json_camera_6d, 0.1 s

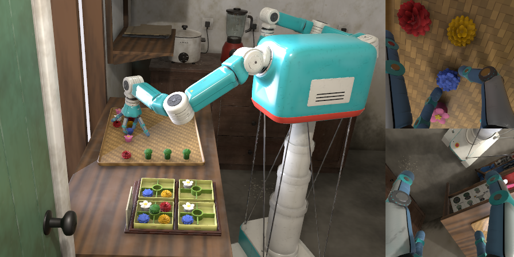R 337 -317 1899, -5 90 43, -94 10 -32, 126, tips 0 -73 123, 72 0 123, 0 72 123, -72 0 123. L -273 3 1745, -14 86 48, 45 -38 81, 39, tips 0 26 123, 93 0 111, 0 -26 124, -92 0 112. Base. Camera 792, 5 -90 -43
{"right": {"position": [0.337, -0.317, 1.899], "rotation": [0.332, 0.419, -0.845, -0.942, 0.100, -0.321], "gripper": 0.126, "thumb": [0.000, -0.073, 0.123], "index": [0.072, 0.000, 0.123], "middle": [0.000, 0.072, 0.123], "ring": [-0.072, 0.000, 0.123]}, "left": {"position": [-0.273, 0.003, 1.745], "rotation": [-0.884, -0.331, 0.331, 0.445, -0.379, 0.811], "gripper": 0.039, "thumb": [0.000, 0.026, 0.123], "index": [0.093, 0.000, 0.111], "middle": [0.000, -0.026, 0.124], "ring": [-0.092, 0.000, 0.112]}, "base": [0.000, 0.000, 0.000]}

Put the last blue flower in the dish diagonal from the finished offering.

{"right": {"position": [0.337, -0.317, 1.899], "rotation": [0.332, 0.420, -0.845, -0.942, 0.100, -0.321], "gripper": 0.126, "thumb": [0.000, -0.073, 0.123], "index": [0.072, 0.000, 0.123], "middle": [0.000, 0.072, 0.123], "ring": [-0.072, 0.000, 0.123]}, "left": {"position": [-0.273, 0.003, 1.745], "rotation": [-0.884, -0.330, 0.331, 0.445, -0.379, 0.811], "gripper": 0.031, "thumb": [0.000, 0.021, 0.123], "index": [0.096, 0.000, 0.109], "middle": [0.000, -0.020, 0.124], "ring": [-0.096, 0.000, 0.108]}, "base": [0.000, 0.000, 0.000]}
